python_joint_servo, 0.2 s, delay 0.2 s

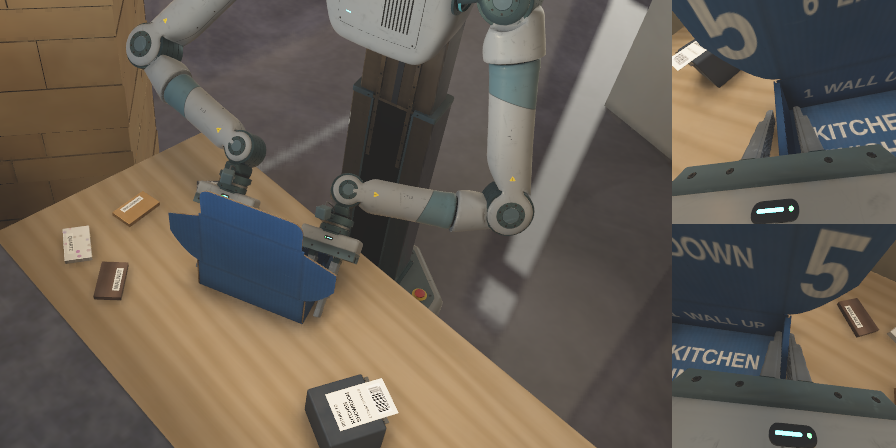R joints 36 35 -82 111 -3 -70 79, 576 -113 41, 70 10 -71, 14 -99 0, 9. L joints 15 24 -65 109 -27 -82 74, 540 123 24, 77 15 -62, 13 -99 -8, 34. Torso joints 866. Base. Camera 1375 527 1262, -63 -28 -72, -50 86 10
right.servo_j([0.637, 0.604, -1.435, 1.943, -0.058, -1.227, 1.373])
right.gripper.move(0.009)
left.servo_j([0.267, 0.421, -1.127, 1.902, -0.463, -1.433, 1.284])
left.gripper.move(0.034)
torso.move(0.866)
base.move(0.000, 0.000, 0.000)

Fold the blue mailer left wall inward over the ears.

right.servo_j([0.636, 0.604, -1.435, 1.941, -0.060, -1.231, 1.374])
right.gripper.move(0.000)
left.servo_j([0.300, 0.438, -1.069, 1.979, -0.268, -1.473, 1.256])
